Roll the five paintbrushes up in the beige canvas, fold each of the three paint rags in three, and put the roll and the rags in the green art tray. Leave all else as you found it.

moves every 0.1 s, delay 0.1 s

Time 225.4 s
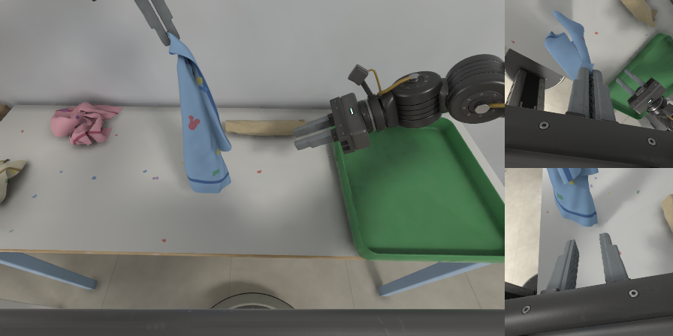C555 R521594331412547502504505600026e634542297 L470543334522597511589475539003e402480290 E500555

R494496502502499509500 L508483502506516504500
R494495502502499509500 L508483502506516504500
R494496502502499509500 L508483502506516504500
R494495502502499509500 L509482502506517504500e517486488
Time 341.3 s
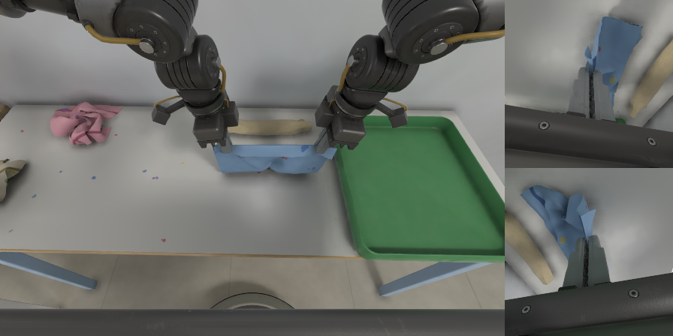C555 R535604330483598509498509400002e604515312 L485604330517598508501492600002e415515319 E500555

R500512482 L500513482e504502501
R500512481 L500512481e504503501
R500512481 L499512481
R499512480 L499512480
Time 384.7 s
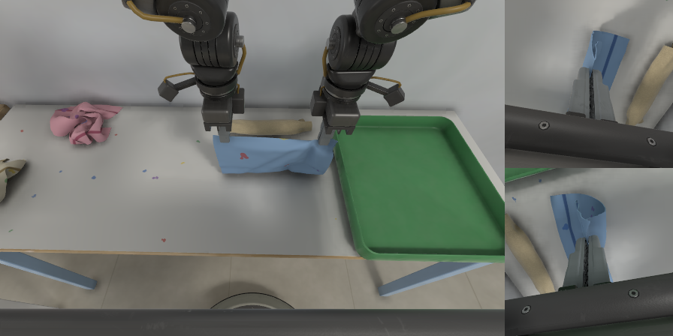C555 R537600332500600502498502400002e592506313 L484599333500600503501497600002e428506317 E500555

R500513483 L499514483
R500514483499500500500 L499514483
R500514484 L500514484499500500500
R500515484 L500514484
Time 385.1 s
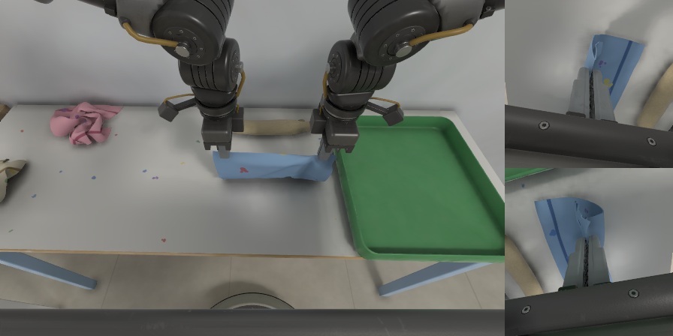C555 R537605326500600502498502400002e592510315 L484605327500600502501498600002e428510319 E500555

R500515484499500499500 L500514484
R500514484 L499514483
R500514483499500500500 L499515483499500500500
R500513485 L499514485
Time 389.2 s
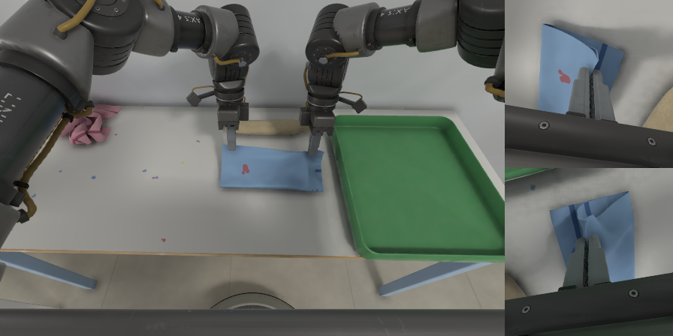C555 R538626347499595467498467405002e572531326 L485626351500594467501533594002e453535324 E500555

R500515508492500500500 L499516508493500501500
R501515508493500500500 L500512506494500500500e530529493
R501510505496499500500 L501506503e519520495
Le506508498
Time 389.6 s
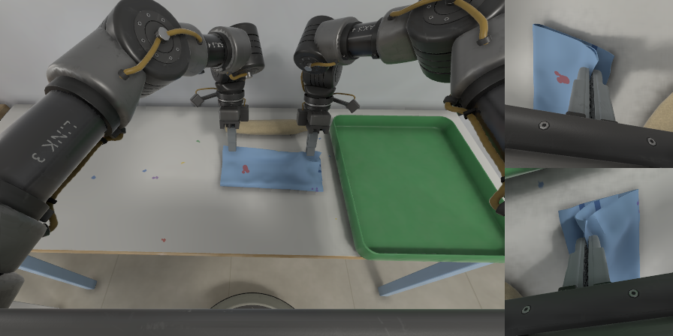C555 R538632351499591458498458409002e562539327 L485631354500591459501541591002e464545322 E500555

hold
hold
R500500500
hold
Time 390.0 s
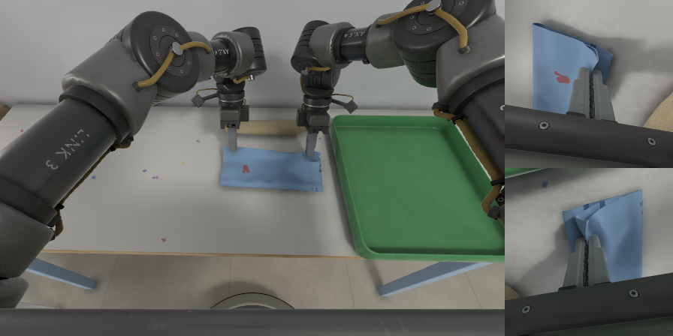C555 R538632351499591458499458409002e562539327 L485631354500591459501541591002e464545322 E500555

R500502500 L499502501501500500500
R500504500503500499500 L499505501503500500500
R500506501505500499500 L499508501504500501500
R500506501506501500500 L500508502505500501500
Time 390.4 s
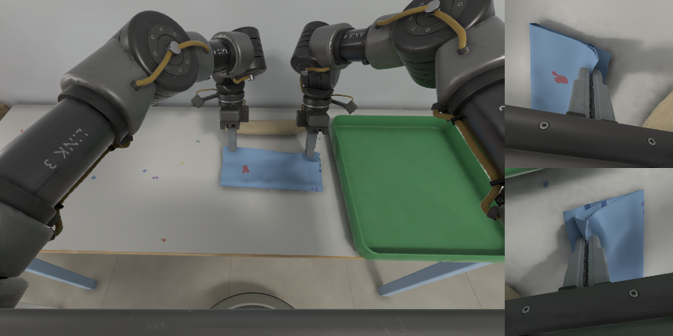C555 R538633351500592460499460408002e564539327 L485632354500592461501539592002e463546322 E500555

R501506501506501500500 L500508502505500500500
R500507501506500500500 L500507502506500500500
R500505502505500500510 L499506502504500500510
R500503502502500499505 L499503503503500500505
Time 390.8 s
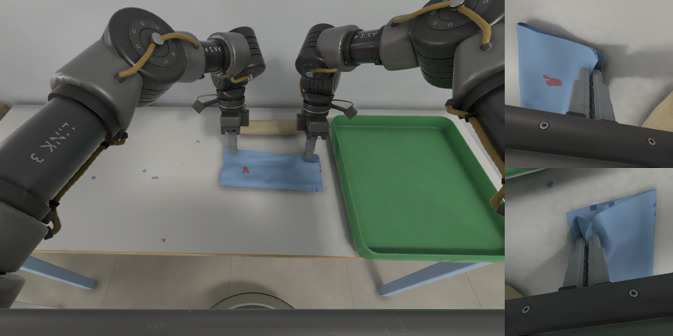C555 R538636352499595468498468405002e569539327 L485635355499595468501532595002e458545324 E500555

R501501502501500500505 L500501503501500500508
R499500502 L501499503
R500499502500500500510 L500499502500500500505
R500499502 L500499502
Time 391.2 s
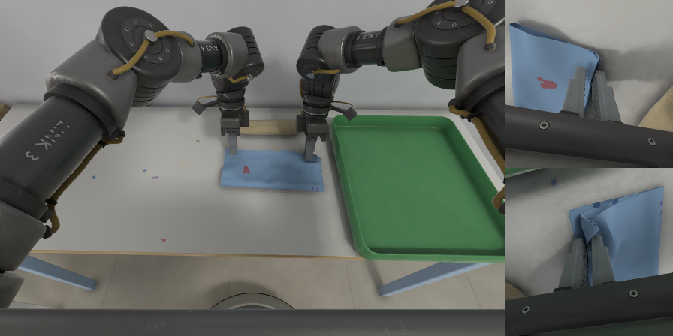C555 R538636352499595469498469405014e568539327 L485636356499595469501531595015e459546323 E500555

R500499503500500500506 L500500502500500500505
R500500503 L500500503
R500500502
hold
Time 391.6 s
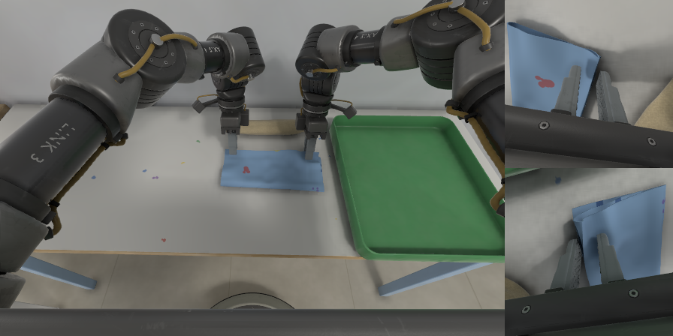C555 R538636353499595469498469405020e568539327 L485636357499595469501531595020e460546323 E500555

hold
hold
hold
R500498506504500500503 L500498505504500500504
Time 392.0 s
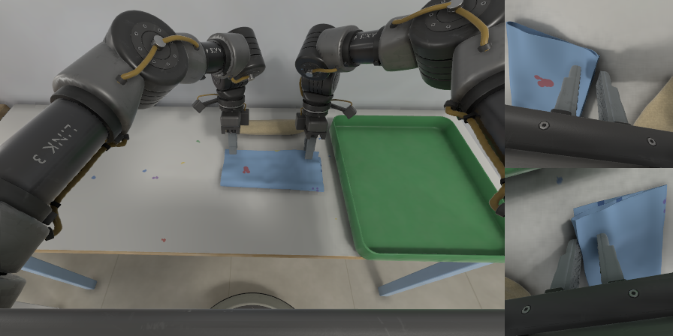C555 R538636354499595469498469405020e567539327 L485636357499595469501531595020e460546323 E500555

R501494510508500499510 L500494510508500500510
R501481509514500499500 L499481509513500500500
R500468503517500500500 L499468503517500499500
R502461496514500502500 L494460495514500498500
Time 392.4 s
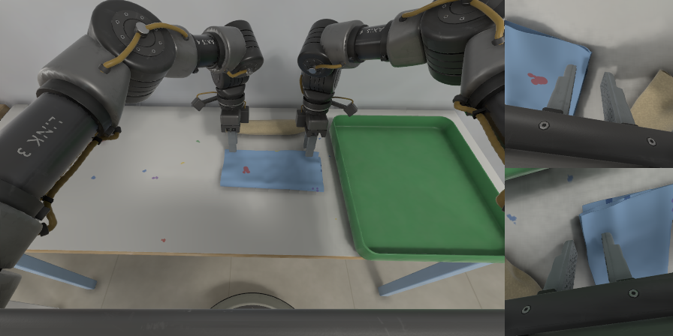C555 R538632356500598481498481402030e575532325 L484632360499598481501519598030e449538325 E500555

R505462490508500503503 L487461489509500496504
R508466488504500504500 L482466486504500496500
R509468488503500504500 L480468486502500496500
R509467488502500504500e528477485 L481467485502500496500
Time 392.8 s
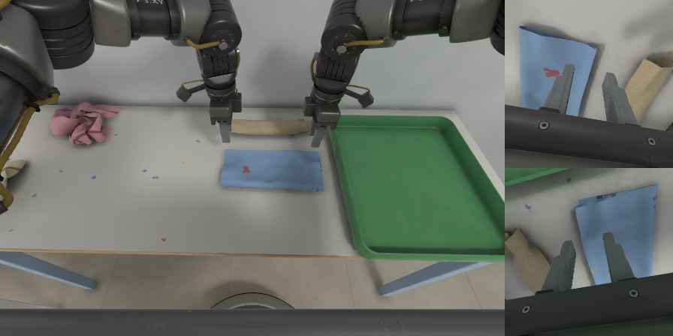C555 R541618353496600493498493400033e588522321 L480617356503600493501507600034e429527324 E500555

R508466487502500504504e525476484 L481466485502500496504
R508466487503500504500 L480466484502500496500
R507467487503500504500 L480467485502500496500e463478486
R508468488502501504500 L481468486502500495500e465472482
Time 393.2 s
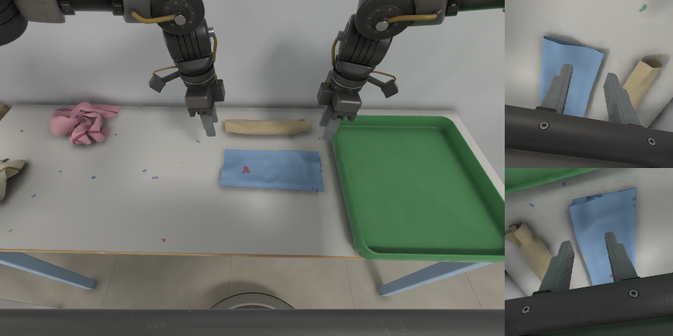C555 R543606349491600496498496400037e596516316 L473605351508600496502503600038e417521321 E500555

R508469489502501504500 L482469486502500496500e469472481
R505479492 L488480490e480482487
R502491496501500501503 L495491495
L500500500500500500500
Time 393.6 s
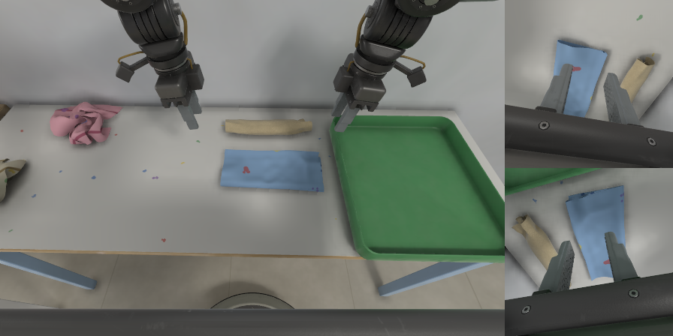C554 R546594345486599500498500400037e604509310 L466594346513599500501500600038e405511315 E500555

hold
hold
hold
hold
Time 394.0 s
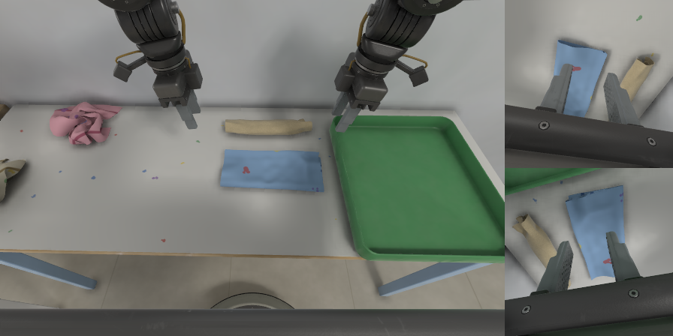C555 R546595345486599500498500400040e604509309 L466594346513599500501500600038e405511314 E500555

hold
hold
E507499
E527495
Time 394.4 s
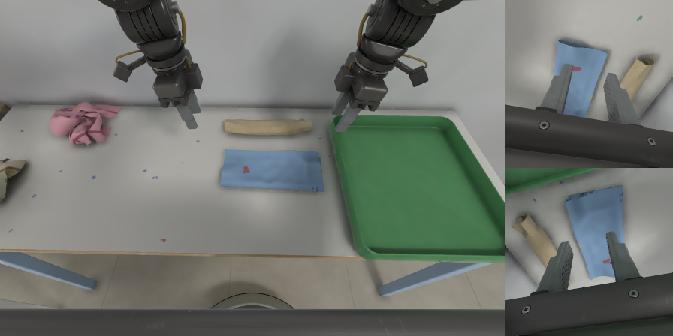C555 R546595345486599500498500400040e604510309 L466594346513599500501500600038e405511315 E500555

E559488
E593481
E623475
E642472
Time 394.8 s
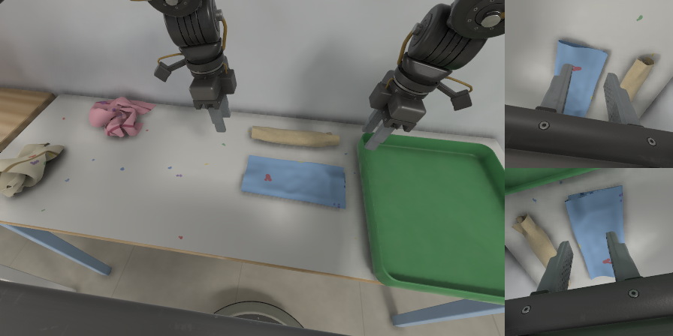C552 R574596329487599503473500404040e621511280 L497595350513599497526500597038e430513334 E514552

E650470
E644472
E626475
E597481
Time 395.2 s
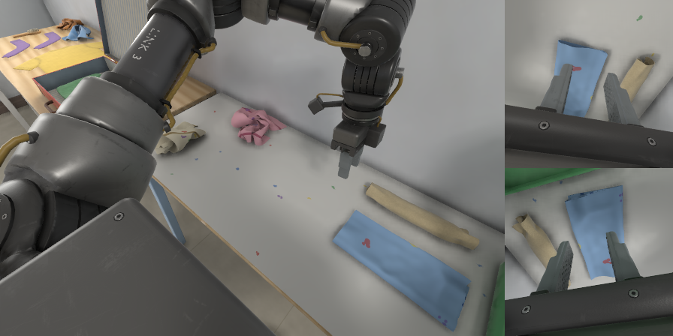C545 R619599266491599510423500436040e630514199 L567598327509599490576500564038e504515353 E549545

E561488
hold
hold
hold
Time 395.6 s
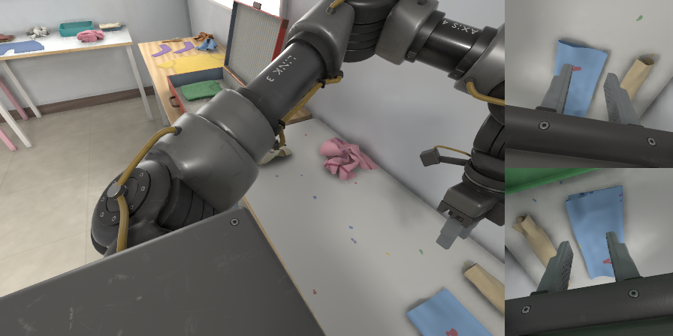C542 R626600232494599512409500459040e619515165 L592600305506599488591500542038e538517346 E565542

hold
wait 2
E499500
E486502
E461508
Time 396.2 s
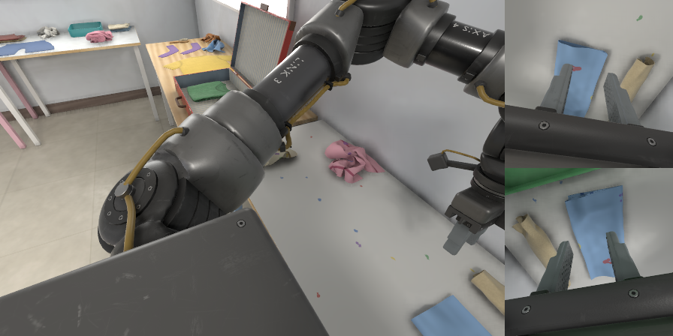C542 R626600233494599512409500459040e619515165 L592600305506599488591500542038e537517346 E564542

E427514
E394521
E368526
E353530
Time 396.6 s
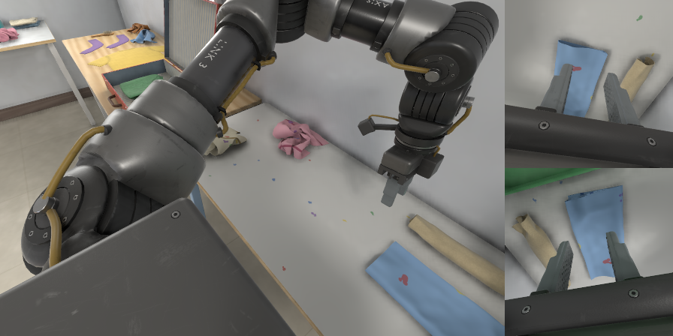C546 R614598278490599509430500429040e632513212 L557598334510599491570500572038e491515353 E543546

E350530
E361528
E384523
E417517
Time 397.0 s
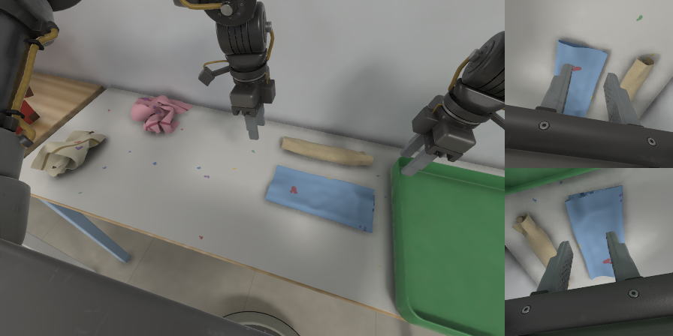C553 R565595335487599502481500402040e616510291 L486595349513599498518500598038e421512328 E509553

hold
hold
hold
hold
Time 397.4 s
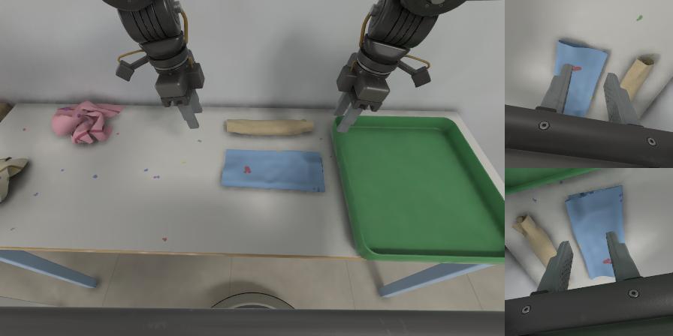C555 R546595345486599500498500400040e605509309 L466594346513599500502500600038e406511315 E500555

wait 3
B500500501
B500500505
B500500512
B500500520
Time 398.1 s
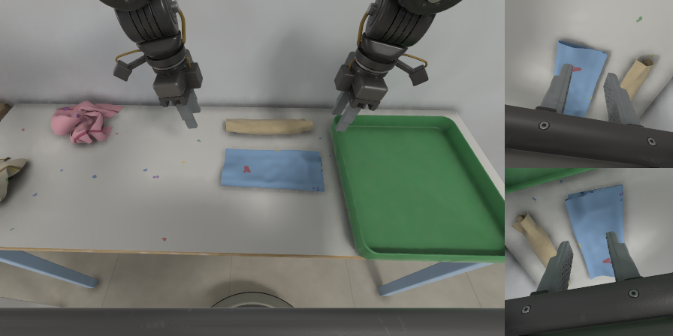C555 R546595345486599500498500400040e604509310 L466594346513599500501500600038e405511315 E500555

B500500528
L498500500 B500500536
B500500542
R499500500500499500500 B500500549
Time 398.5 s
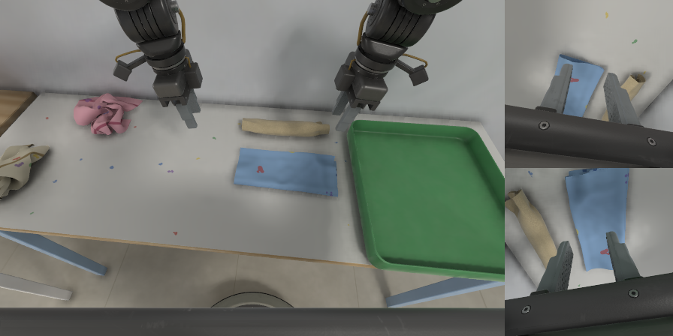C555 R546595345486599500498500400040e604509309 L466594346513599500501500600038e405511315 E500555

B500500555
B500500561
R499499500 B500500566
L499500499 B500500571
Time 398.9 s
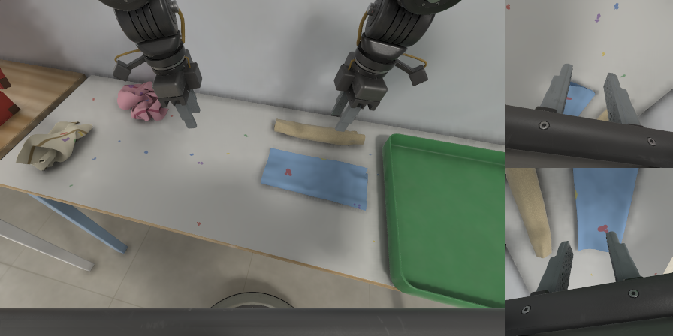C555 R546595345486599500499500400040e604510310 L466594346513599500501500600038e405511315 E500555

R499499500 B500500576
B500500579
L499499500 B500500581
B500500585
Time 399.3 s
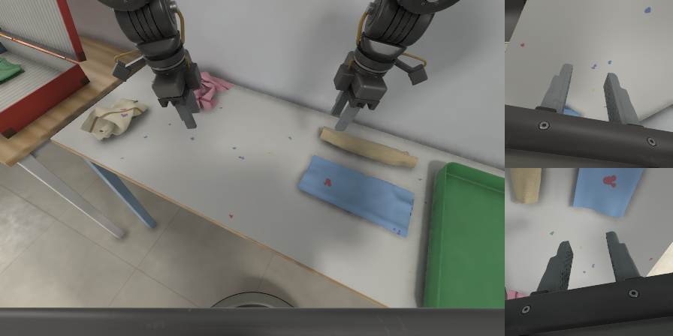C555 R546594345486599500499500400040e604509310 L466594346513599500501500600038e405511314 E500555

B500500587
B500500589
R499500500 B500500589
B500500590
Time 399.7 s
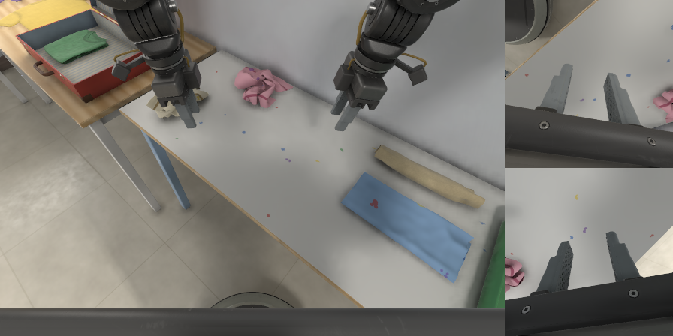C555 R546595345486599500499500400040e604509310 L466594346513599500501500600038e405511314 E500555

B500500588
L500500499 B500500587
B500500584
B500500583
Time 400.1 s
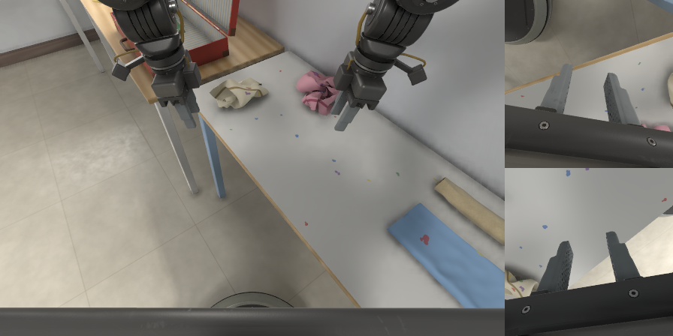C555 R546595345486599500499500400040e607510306 L466594346513599500501500600038e408511317 E500555

B500500579
B500500575
B500500570
R501499499 B500500565
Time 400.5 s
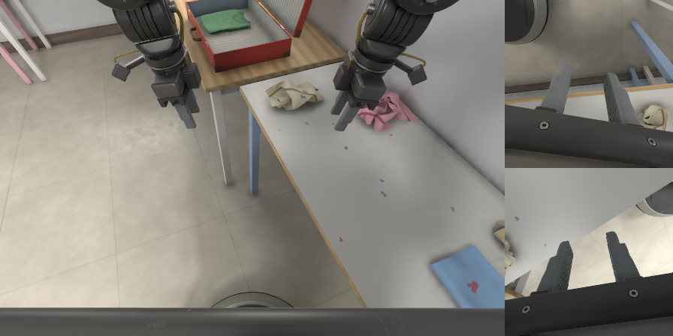C555 R546595345486599500499500400040e606510307 L466594346513599500501500600038e407511317 E500555

B500500559
R501500499 L501499500 B500500554
B500500548
L501500500 B500500541
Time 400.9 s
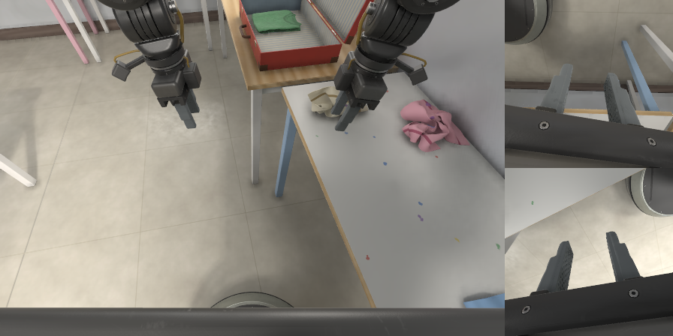C555 R546595345486599500499500400040e604510310 L466594346513599500501500600038e405511314 E500555

B500500533
L501500500 B500500526
R502500500 B500500518
B500500511
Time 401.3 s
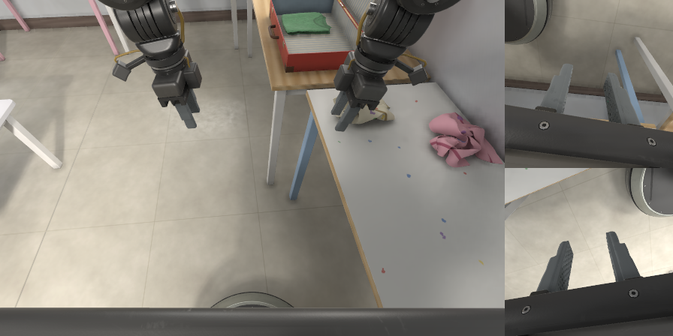C555 R546595345486599500499500400040e605510309 L466594346513599500501500600038e406511315 E500555

R502500499 L502500500 B501500504
B506500501
B516500499
B526500500
